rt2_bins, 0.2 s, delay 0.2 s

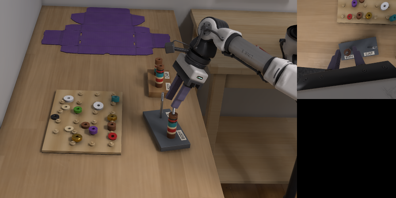R 603 162 144, 39 17 -91, 42 -91 1, 35. Base. Camera 570 1344 866, 7 -85 -52, -99 -12 6

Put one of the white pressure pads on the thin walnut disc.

0 162 115 128 128 128 137 153 128 128 128
